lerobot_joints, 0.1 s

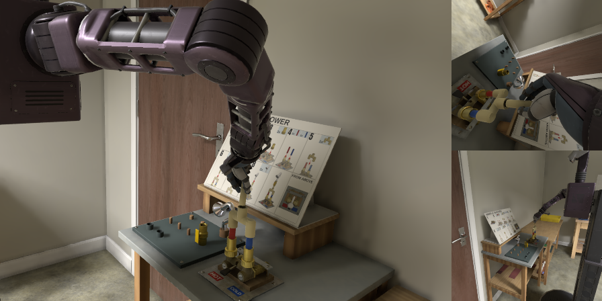R joints 105 73 -138 116 108 -14 -76, 432 -227 230, 46 -2 -89, 8 100 2, 11, tips 12 28 105, 20 50 106, 6 52 106, -8 35 50, -18 34 46. Torso joints 833. Base. Camera -124 -842 513, 61 76 -23, 79 -62 6
{"j1.pos": 104.6, "j2.pos": 72.8, "j3.pos": -138.4, "j4.pos": 115.9, "j5.pos": 107.7, "j6.pos": -14.0, "j7.pos": -76.3, "grip.pos": 13, "thumb_x.pos": 11.8, "thumb_y.pos": 27.9, "thumb_z.pos": 104.6, "index_x.pos": 20.4, "index_y.pos": 50.2, "index_z.pos": 105.5, "middle_x.pos": 5.6, "middle_y.pos": 51.9, "middle_z.pos": 105.5, "ring_x.pos": -8.1, "ring_y.pos": 34.6, "ring_z.pos": 50.4, "little_x.pos": -18.2, "little_y.pos": 34.1, "little_z.pos": 45.8, "t1.pos": 832.9, "forward.pos": 0.0, "left.pos": 0.0, "turn_left.pos": 0.0}

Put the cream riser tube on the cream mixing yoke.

{"j1.pos": 100.2, "j2.pos": 72.4, "j3.pos": -133.4, "j4.pos": 113.3, "j5.pos": 116.5, "j6.pos": -16.8, "j7.pos": -83.8, "grip.pos": 0, "thumb_x.pos": 12.4, "thumb_y.pos": 33.0, "thumb_z.pos": 103.3, "index_x.pos": 19.4, "index_y.pos": 46.9, "index_z.pos": 104.4, "middle_x.pos": 5.5, "middle_y.pos": 50.3, "middle_z.pos": 105.0, "ring_x.pos": -8.2, "ring_y.pos": 34.9, "ring_z.pos": 49.8, "little_x.pos": -18.0, "little_y.pos": 34.1, "little_z.pos": 45.9, "t1.pos": 832.6, "forward.pos": 0.0, "left.pos": 0.0, "turn_left.pos": 0.0}
